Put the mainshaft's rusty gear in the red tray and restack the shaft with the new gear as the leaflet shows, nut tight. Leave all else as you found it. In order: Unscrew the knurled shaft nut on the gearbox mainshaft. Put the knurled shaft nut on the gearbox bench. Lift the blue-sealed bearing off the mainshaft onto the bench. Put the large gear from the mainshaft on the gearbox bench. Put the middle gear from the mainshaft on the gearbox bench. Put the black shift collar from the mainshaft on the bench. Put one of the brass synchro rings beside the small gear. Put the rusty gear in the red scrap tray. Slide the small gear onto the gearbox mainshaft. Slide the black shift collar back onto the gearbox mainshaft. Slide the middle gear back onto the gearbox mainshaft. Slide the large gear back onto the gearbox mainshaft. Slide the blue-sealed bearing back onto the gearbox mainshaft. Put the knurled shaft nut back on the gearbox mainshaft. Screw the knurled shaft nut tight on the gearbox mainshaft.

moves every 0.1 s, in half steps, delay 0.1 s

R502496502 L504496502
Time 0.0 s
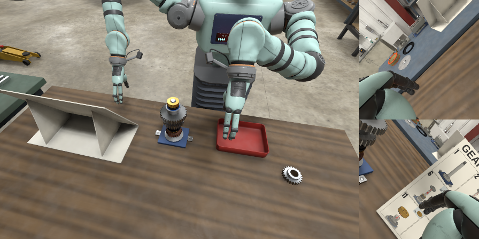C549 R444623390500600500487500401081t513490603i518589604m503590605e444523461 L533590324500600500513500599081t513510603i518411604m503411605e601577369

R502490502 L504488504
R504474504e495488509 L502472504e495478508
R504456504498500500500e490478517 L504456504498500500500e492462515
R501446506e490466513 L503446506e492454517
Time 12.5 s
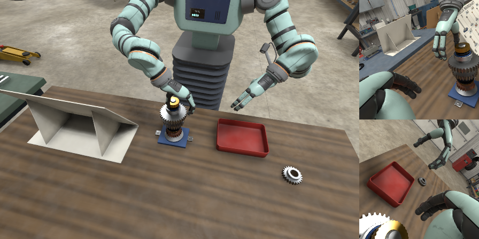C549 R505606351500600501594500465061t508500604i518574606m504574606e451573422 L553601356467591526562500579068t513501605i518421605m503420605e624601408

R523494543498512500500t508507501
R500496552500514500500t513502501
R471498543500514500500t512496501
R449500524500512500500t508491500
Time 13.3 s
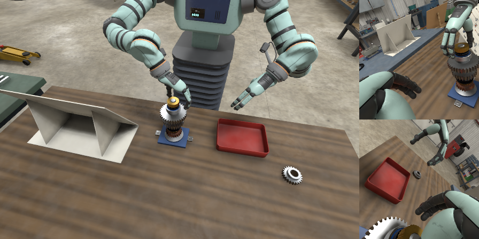C549 R499606357500600500586500448059t521502604i518574606m504574606e441574427 L553600357467591526562500579068t513501605i518421605m503420605e624601408

R524496462500512500500t493502500
R541496478498512500500t493507500
R546496503498512500500t497509500
R543496525498512500500t503509500
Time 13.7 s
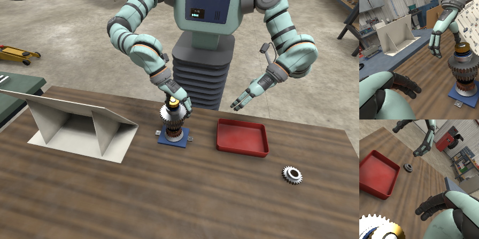C549 R504606349500600500581500441062t506499603i518574606m504574606e447573423 L553601356467591526562500579068t513501605i518421605m503420605e624601408

R525496543500512500500t509507501
R502496555500512500500t514501502
R473498547498514500500t514493502
R448500528500514500500t509488501
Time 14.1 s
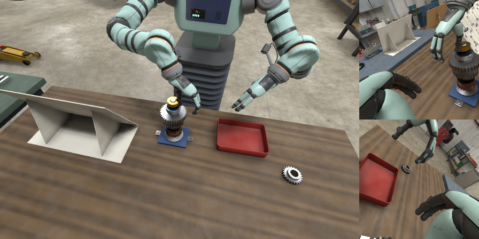C549 R508605357499600500576500435045t512516604i518574606m504574606e441574427 L554601356466590526562500579068t513501605i518421605m503420605e625601409

R444502500500512498500t503487500
R453502473500512498500t498489500
R475500457502512500500t496492500
R499498452500510500500t495498500
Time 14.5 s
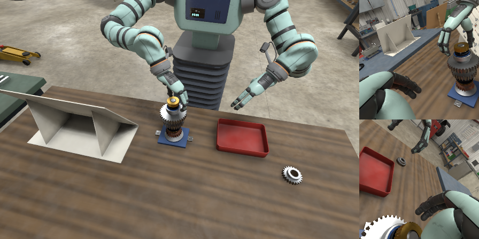C549 R498605355500600500569500428061t522500604i518574606m504574606e439573428 L553600357467591526562500579068t513501605i518421605m503420605e624601408

R522496462498510502500t493504500
R541496478498512502500t494508500
R548496503498512500500t498509500
R545496527498512500500t504507501
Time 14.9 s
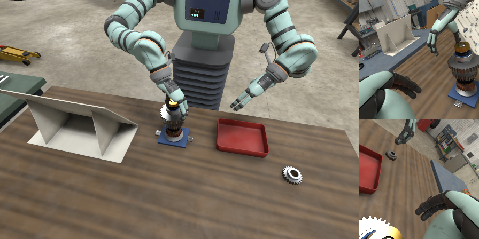C549 R502605347499600500563501422060t506501603i518574606m504574606e445572424 L553601356467591526562500579068t513501605i518421605m503420605e624601408

R527496545500514500500t511504502
R502498555500514498500t514497502
R471500547498514498500t513489501
R448500528500512500500t507486500
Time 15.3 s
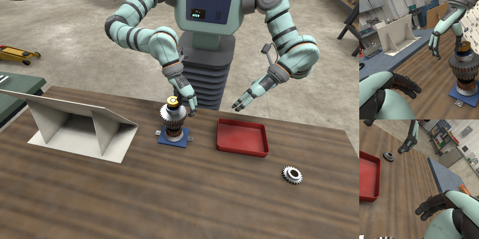C549 R507605355500600500556500417045t515516605i518574606m504574606e440573427 L554601356466590526562500579068t513501605i518421605m503420605e625601409

R444500500500512500500t501487500
R451500474500512500500t496490499
R472500459500512500500t495494500
R499498454500510500500t494500500
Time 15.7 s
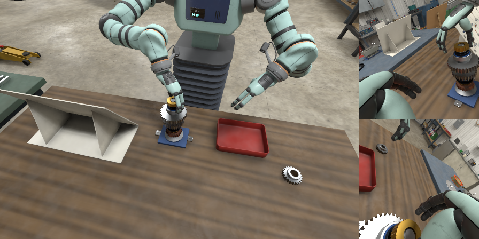C549 R496605354500600500548500412064t521498604i518574606m504574606e438572428 L553600357467591526562500579068t513501605i518421605m503420605e624601408

R524496464500510500500t493505500
R543496479498512500500t496509500
R548496503498512500500t501509500
R543496527498512500500t507507501
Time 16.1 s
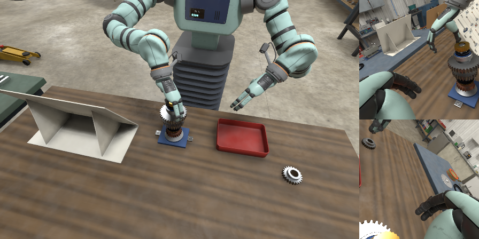C549 R500605346500600500541500409059t503502603i518574606m504574606e444571424 L553601356467591526562500579068t513501605i518421605m503420605e624601408

R527496547498514500500t513502502
R502498557500514500500t514493502
R472502549500514500500t511486501
R448502530500512500500t504484500
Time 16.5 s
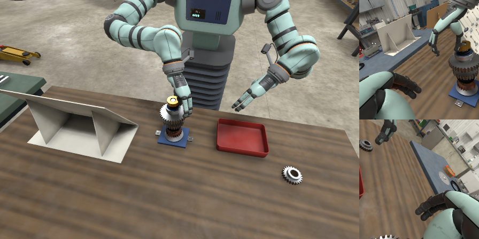C549 R504604354499600500532500405046t517515604i518574606m504574606e440571427 L554601356466590526562500579068t513501605i518421605m503420605e625601409

R443500502500512498500t499487500
R452500477500512498500t496491500
R474500461500510500500t495496500
R497498453500510502500t494502500
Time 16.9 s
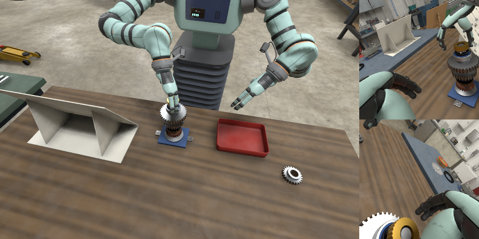C549 R494605353500600500523500403065t520496604i518574606m504574606e438571428 L553600357467591526562500579068t513501605i518421605m503420605e624601408

R522498462500512502500t494507500
R543498477498512500500t498509500
R548496503498512500500t504508501
R545496531498514500500t510504501
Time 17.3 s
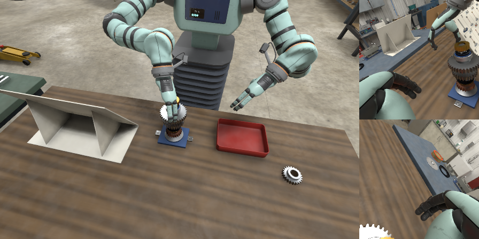C549 R498605345500600501516501401055t504506603i518574606m504574606e445569423 L553601356467591527562500579068t513501605i518421605m503420605e624601408

R525498549498514500500t511497501
R498498556498512500500t508490501
R469500545500512500500t502490500
R449500526500512500500t499492500
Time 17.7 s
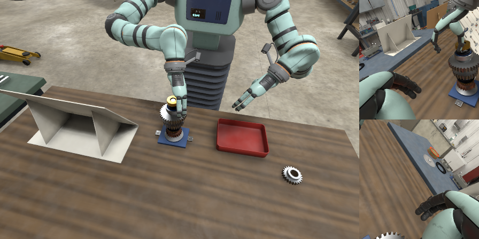C549 R502604354500600500506500400054t518507605i518574606m504574606e441570426 L554600357466590526562500579068t513501605i518421605m503420605e624601408

R448500500500512500500t497496500
R456498477500512500500t495500500
R476498463500510500500t496503500
R499498458500510500500t497506500
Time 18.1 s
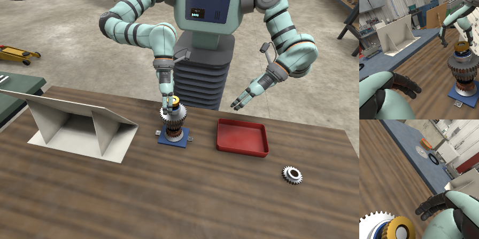C549 R491605352500600500497500400063t513499604i518574606m504574606e439570427 L553601357467591526562500579068t513501605i518421605m503420605e624601408

R524496466500512500500t500506500
R542496483500512500500t503505501
R545496507498512500500t506502501
R541498531498512500500t508497501
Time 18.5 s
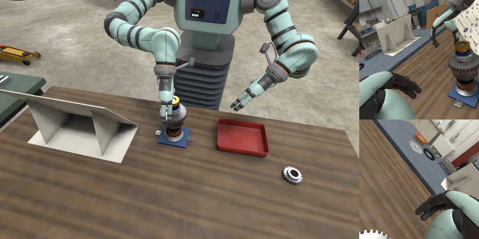C549 R495605345500600501490501400052t507509604i518574606m504574606e446569423 L553601356467591526562500579068t513501605i518421605m503420605e624601408

R523498549498512502500t507491500
R498498556498512502500t503488500
R480498552500512500500t499490499
R477498546500512498500t497493500
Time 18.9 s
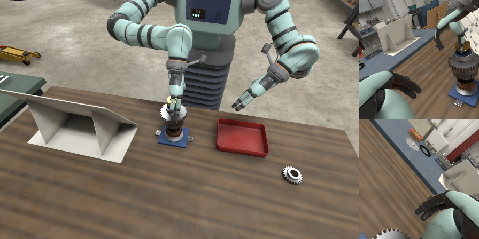C549 R500604355499600499480499402056t518505605i518574606m504574606e444570424 L554601357466590526562500579068t513501605i518421605m503420605e624601408

R485498528t497498500
R495498511502502500500t497502500
hold
hold
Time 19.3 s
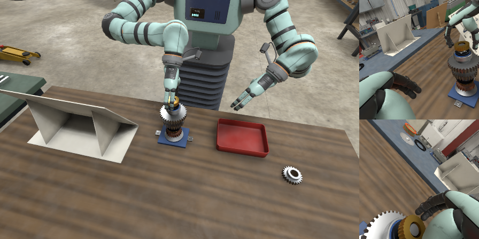C549 R497604359500600500476500403058t514503604i518574606m504574606e441570425 L553601356467590526562500579068t513501605i518421605m503420605e624601408

Rt499502500
hold
Rt500505500i499497499m500496499
Rt500510500i499491499m500490499
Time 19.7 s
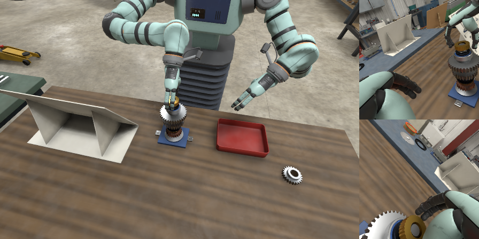C549 R497604359500600500476500403056t513505604i518573606m504574606e442570425 L553601357467590526562500579068t513501605i518421605m503420605e624601408

Rt500513500i500488500m500488500
Rt500512500i500488500m500488500
Rt500510500i500488500m500488500
Rt500503499i500499499m500500499
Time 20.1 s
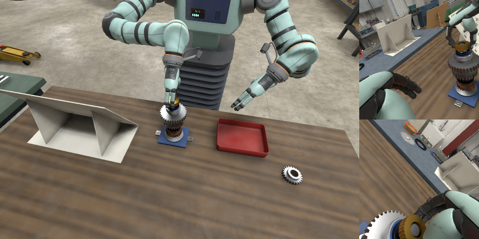C549 R497604359500600500476500403035t513515605i518562605m504562606e442570425 L553601356467590526562500579068t513501605i518421605m503420605e624601408

R500498504t501511498i500496499m500499499
Rt501519496i499492498m500498498
R500498504500484500500m500495498
R500498502500446500500t501519495i499487497m500492498
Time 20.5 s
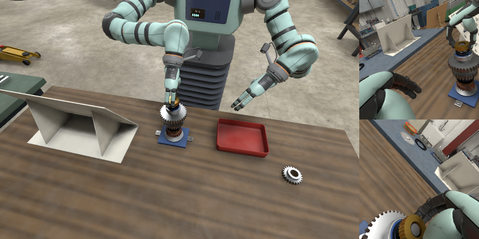C549 R497605360500600500478500403034t513516604i518562605m503563605e441570426 L553601356467590526562500579068t513501605i518421605m503420605e624601408

R498498502500412500500i500486497
R498498502500400500500
R498498502500400498500
R500496502500400498500
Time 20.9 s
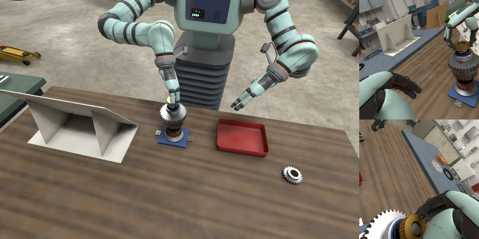C549 R497605360499600501540501409033t512516604i518562605m503562605e434572431 L553601357467590526562500579068t513501605i518421605m503420605e624601408

R500490502498414498500
R500478502498454498500
R498466504
R493462507
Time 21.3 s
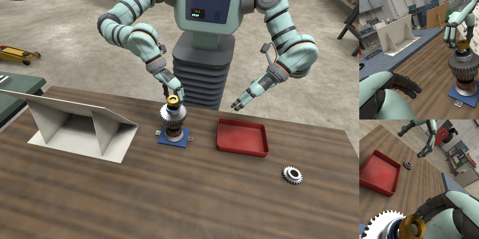C549 R497602359500600500578500438033t512516604i518562605m503562605e435571430 L553601356467590526562500579068t513501605i518421605m503420605e624601408

R483462512500504500500
R465468522500508500500
R448480532500512498500
R429490540500514498500
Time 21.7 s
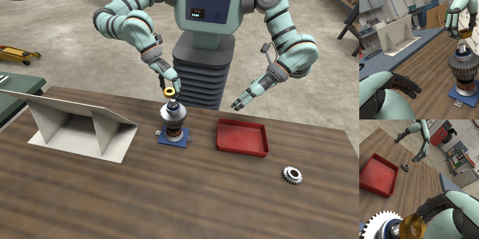C549 R491595363500600499576500435033t512516604i518562605m503562605e428568435 L553601356466590526562500579068t513501605i518421605m503420605e624601408

R416496547502518500500
R414502551502520500500
R414506553500522500500 L496496502
R414510553500524500500 L486498500498500498500
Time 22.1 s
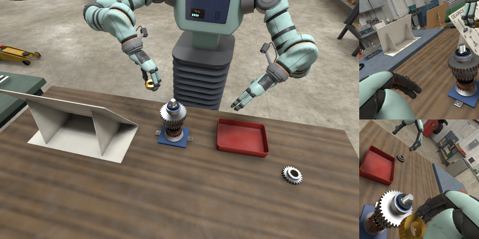C549 R474596373500600499566499425033t512516604i518562605m503562605e415566450 L553601357467590526562500579068t513501605i518421605m503420605e624601408

R414514551502526500500 L474498499496498496500
R412518548502528500500e465496581 L462498498494498495500
R414522549502528500500 L452500497493498493500
R418530549502526500500t503519496i499487497 L440500493491496489500
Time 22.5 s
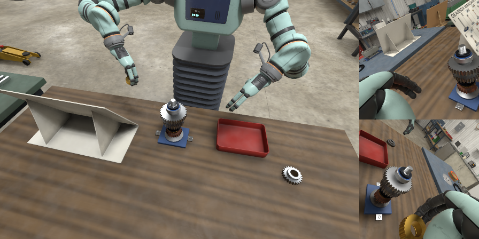C549 R454600383500600499549499413033t512516604i518562605m503562605e406565469 L546601356469592523561500579068t513501605i518421605m503420605e619601405

R420536547500528500500 L432500492490494485500e441492469
R424544546500528502500 L428500494488494483500e433492470
R429552542502526502500 L426500496488494483500
R435560537502526500500 L426502498488494483500
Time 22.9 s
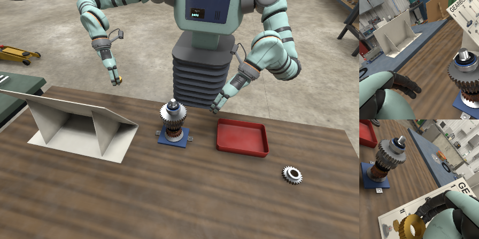C549 R437609393500600500530500405033t514516604i518562605m503561605e403563486 L531602354480597516558499582068t513501605i518421605m504420605e605598398

R444570534500526500500 L428504500486494482500
R454578529500524502500 L427506502486494484500
R463584524500520502500 L431508504487494487500
R474590519500520500500t500519495 L436512511489496487500
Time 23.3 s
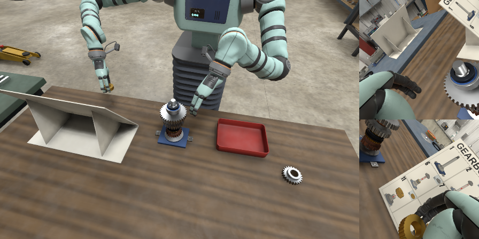C549 R424626400500600500511500401033t514516604i518562605m503561605e404568493 L515604353493600506554499584068t513501605i518421605m504420605e590594394

R484588514500518500500 L444516516491496489500
R493580507500514502500 L453518521
R498568504500510502500 L461518524496498498500
R502552500 L469516523
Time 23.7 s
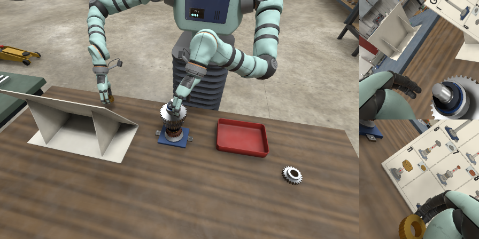C549 R420644402500600500500500400033t513516604i518562605m503561605e406577494 L503607355499600501552500586068t513501605i518421605m504420605e582594395

R506538501 L473514521
R506524501 L480510516
R502514500 L489506511
hold
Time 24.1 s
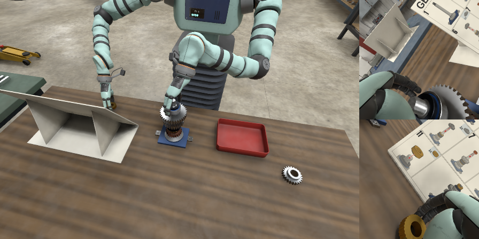C549 R420654402500600500498500400033t513516604i518562605m503561605e409584494 L497611360500600500551500586068t513501605i518421605m504420605e576595397

hold
hold
hold
hold
R506496501 L506496501
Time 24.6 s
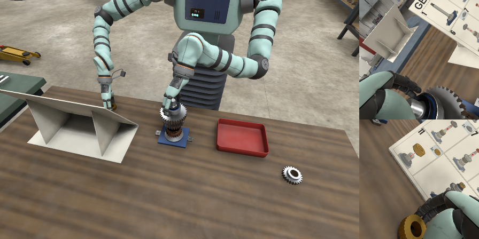C549 R420655402500600500498500400033t513516604i518562605m503561605e409584494 L496612360500600500551500586068t513501605i518421605m504420605e576595397

hold
R504494500
hold
hold
